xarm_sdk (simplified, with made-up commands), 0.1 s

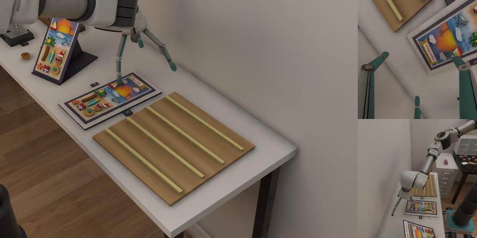R 605 200 45, 22 1 -97, -54 84 -11, 175, tips 0 -96 200, 84 48 200, -83 48 200. Base. Camera -70 -912 925, 45 62 -65, 81 -59 0
arm.set_servo_cartesian([605.0, 199.5, 44.5, -173.4, 11.2, -146.0])
arm.set_gripper_position(850)
arm.move_thumb(0.0, -96.4, 199.7)
arm.move_index(84.0, 47.8, 199.9)
arm.move_middle(-83.5, 48.2, 199.7)
base.move(0.0, 0.0, 0.0)

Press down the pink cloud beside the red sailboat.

arm.set_servo_cartesian([606.4, 199.7, 45.4, -173.5, 11.2, -146.0])
arm.move_index(83.9, 47.7, 199.9)
arm.move_middle(-83.7, 48.4, 199.5)
base.move(0.0, -0.1, 0.0)
